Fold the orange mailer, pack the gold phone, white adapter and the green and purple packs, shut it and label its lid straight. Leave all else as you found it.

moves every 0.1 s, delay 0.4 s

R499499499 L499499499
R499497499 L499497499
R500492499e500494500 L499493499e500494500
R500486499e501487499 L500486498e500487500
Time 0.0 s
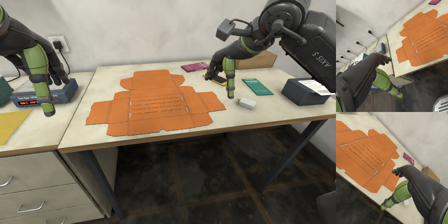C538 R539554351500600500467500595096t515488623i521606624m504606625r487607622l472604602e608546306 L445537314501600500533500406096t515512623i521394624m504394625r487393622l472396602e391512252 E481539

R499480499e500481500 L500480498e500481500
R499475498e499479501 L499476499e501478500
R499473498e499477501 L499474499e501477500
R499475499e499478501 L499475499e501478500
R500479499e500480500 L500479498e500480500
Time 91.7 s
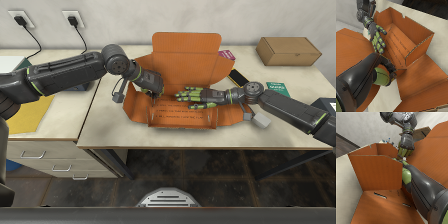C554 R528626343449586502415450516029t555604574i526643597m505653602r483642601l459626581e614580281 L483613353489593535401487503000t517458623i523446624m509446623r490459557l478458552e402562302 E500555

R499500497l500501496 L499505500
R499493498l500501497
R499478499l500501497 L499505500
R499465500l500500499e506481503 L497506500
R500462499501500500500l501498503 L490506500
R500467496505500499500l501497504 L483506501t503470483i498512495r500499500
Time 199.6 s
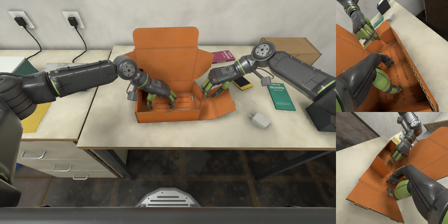C554 R540614354479598499402479495014t515532624i524561625m506561625r490540566l478539559e608567294 L492624348500600500401500486071t516498624i524409626m507413625r490460561l479460555e407565305 E500555

Rm501501500
R508499500 Lr500500502l500500502
R523498499 Lt499495500
R530497498
R530497495m499500500 Ll501500500
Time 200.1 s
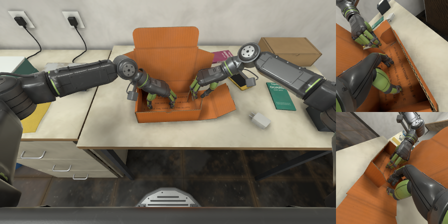C554 R531615354479598499402479495014t515532624i524562625m506561625r490540566l478539559e605568297 L492624348500600500401500486071t516498624i524409626m507413625r490459561l479460555e408565305 E500555

R520498486e517494485 Lr500500499l501500499
R510499477 Lt499496501
R498500477 Lm500498501r499500500
R489501483 Lr500500501l500500501
R482501491
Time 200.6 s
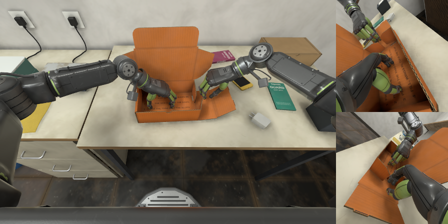C554 R543614352479598500402479495014t515532624i524562625m506562625r490540566l478539559e612566290 L492624348500600501401501486072t516498624i524409626m507413625r490459563l479460557e407565305 E500555

R479502497 Lt499495500
R477502499 Lt500494500i499502500m500499501
R477502499 Lr500500499l500500499
R483501499 Li499501500
Rm501500500 Lt499495501
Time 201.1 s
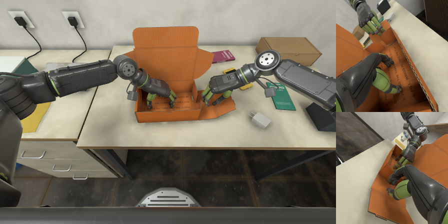C554 R541614343479598500402479495014t515532624i524562625m506562625r490540566l478539559e616566287 L492623348500600501401500486071t516498624i524410626m506414625r490459563l479460557e407564305 E500555

R507498502 L496518498t499496501m500498501
R520495503t500497500i500503500m500503500 Ll501500501
R528491504t500485500i500515500m500515500e510491491 Lr500500501
R528487504 L496518498
R527479505500502499500 Lr500500501l500500501
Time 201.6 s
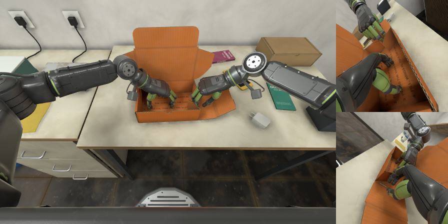C554 R532615342479598499402479495014t515532624i524561625m506562625r490540566l478539559e613567290 L492623348500600501401500486072t516498624i524409625m507413624r490459562l478460556e408564305 E500555

R526470506500503499500
R528470506500504499500
R532476506499504499500
R538487505499505499500
R542497505500505499500
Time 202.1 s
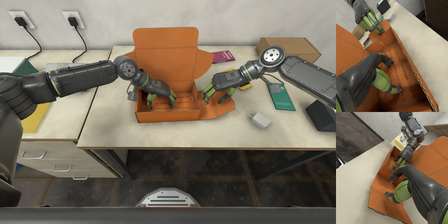C554 R545609344479598500402479496042t515519624i524576625m507576625r490540566l478539559e617564285 L492624348500600501401500486071t516498624i524410625m507414624r490459563l479460557e408565305 E500555

R545504505500505498500e509496486 Lt499495500l500500499
R545506505500504498500e507494490
R532504504499503499500e504497493
R513502502 Lt499496500
R501501501 Ll501500500
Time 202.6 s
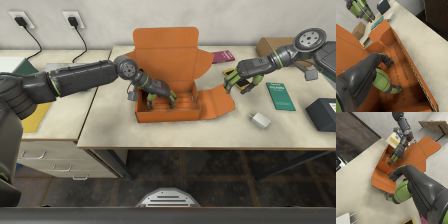C554 R566600347481598502402481505044t515517624i524576625m507576625r490540566l478539559e623559278 L492624348500600501401500486071t516498624i524410625m506414624r490459563l479461558e408565305 E500555

Ll501500501
hold
Lr500500501
Lt499497501
R499501503 Ll500500501
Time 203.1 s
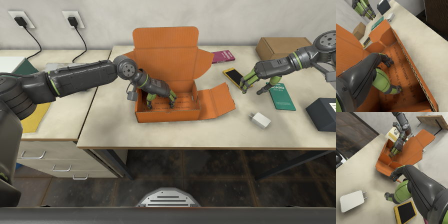C554 R578601348483598502402482509044t515517624i524576625m507576625r490540566l478539559e624558276 L492624348500600501401500486072t516498624i524409625m507414624r490459563l479461557e407565305 E500555

hold
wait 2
R498514501
R497528501
R497534500
R497532500
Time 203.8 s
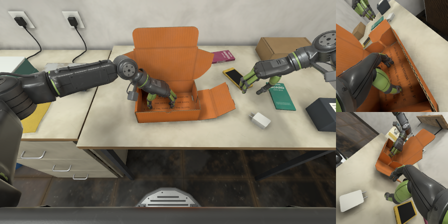C554 R578601348483598502402483509044t515517624i524576625m507576625r490540566l478539559e624558277 L492624348500600501401500486072t516498624i524410625m506414624r490459564l479461558e407565305 E500555

R495528500
R492523501
R488512501
R485501501 Lt499496500
R483493501500499499500
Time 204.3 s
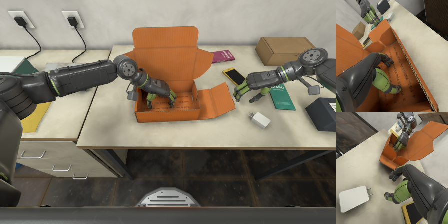C554 R576616348482598501402482509044t515517624i524576625m507576625r490540566l478539559e623563277 L492624348500600501401500486072t516498624i524410625m506414624r490459564l479461558e407565305 E500555

R483488501500498499500e499493504
R484486501500498500500
R484486501500498500500m499501500
R482487501500497500500
R481488501
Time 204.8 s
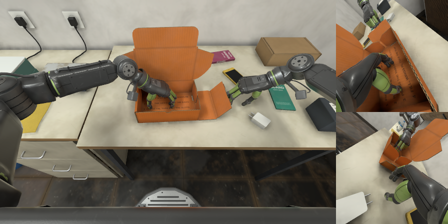C554 R569617348483598502402483508044t515517624i524576625m507576625r490540566l478539559e622564279 L492624348500600501401500486072t516498624i524410625m506414624r490459564l479461558e407565305 E500555

R481491502500498499500
R480492502500498499500
R479493501499498500500
R480494501499498500500
R488496501
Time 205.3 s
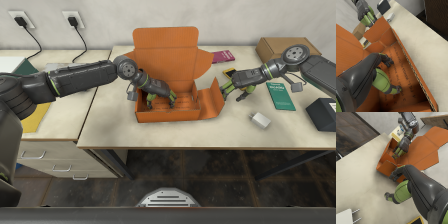C554 R561611348482598501402482504044t515517624i524576625m506577625r490540566l478539559e621563281 L492624348500600501401500486072t516498624i524410625m506414624r490459564l479461558e407565305 E500555

R495499501m501501501
hold
Rm501502501
R499502501
R500509500500500500500
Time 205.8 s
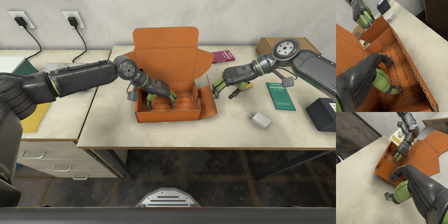C554 R553608348482598500402482501043t515517624i524576625m506575625r490540566l478539559e618563285 L492624348500600501401500486072t516498624i524410625m506414624r490459564l479461558e407565305 E500555

R501515500m500503500
R499514500500500501500
R494507501
R490499501
R487492501500498500500m500503501e497494506
R485489501 Lm500497501
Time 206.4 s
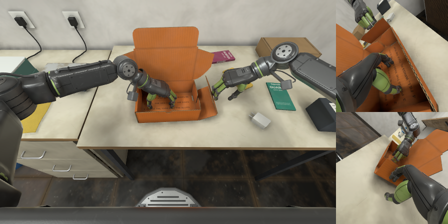C554 R554611348482598501402482501043t515517624i524576625m507575625r490540566l478539559e618564284 L492624348500600501401500486072t516498624i524410625m506414624r490459564l479461558e407565305 E500555

R484489501500498501500t500501500m500501500
R481491501500497503500t500506500i500500501m500498500r500500499
R479491502500497505500t501511499i500497500m500495499r500500497l501500498
R478493502500498507500t502520496i499494499m500491498
R478495502500499509500t502521495i499493499m500490498r500500497l501500497
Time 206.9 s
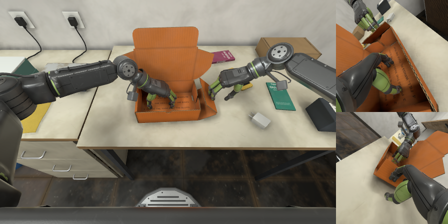C554 R549610348480598500402480500042t515517624i524574625m506575625r490540566l478539559e617564286 L492624348500600501401500486072t516498624i524410625m506414624r490459564l479461558e407565305 E500555

R478497501499499511500t501518495i499493499m500491498r500500497
R478498501499500512500t500508498r500500497l501500498
R479502500500500514500t500507498i500497500m499494499r500500497l500500498
R481505501500500516500t500502500i501500501m500497500r500500497l500500498
R485510500499500518500t498479506i502508503m500506503r500500505l500500504
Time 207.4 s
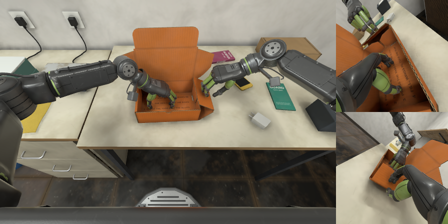C554 R539605348470595499405470496014t517535621i523563623m506566623r490540563l479539557e614566289 L492624348500600501401500486072t516498624i524410625m506414624r490459564l479461558e407565305 E500555

R489513500499500517500t497473509e493522496
R495512501500500511500t497468509
R498511501t497467507m500502501
Rt496464506r500500501l500500501
Rt496461505 L497519499
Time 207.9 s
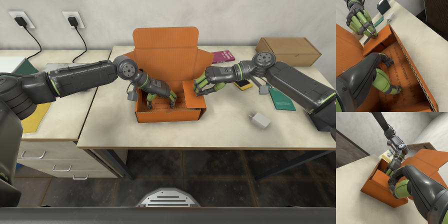C554 R529605347445583498417445496000t517548617i523560623m506559623r490540560l479539555e611575288 L492624348500600501401500486072t516498624i524409625m506413624r490459564l479461558e408565305 E500555

R501511501499500498500t496460505
R499505501499500493500t497459504
R498499501500500487500t497459503
R498498501500499483500t498460502
R499500502500500481500
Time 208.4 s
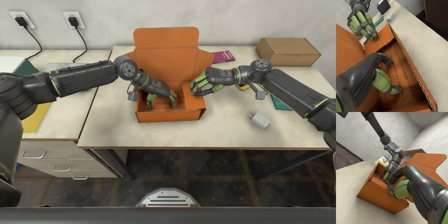C554 R527604348436577498423436496009t516542621i524566625m506566625r490540566l479539560e610578288 L492624348500600501401500486072t515497624i524409625m506413624r490459564l479461558e408565306 E500555

R499503502501500480500 L496519498
R499506502501500480500t498478499e496477512
R496505502500500482500t499494499
R496501502501500482500t500493499m500501500
R497500502501500481500t501513501i499495498m500496498r500501498l500500498
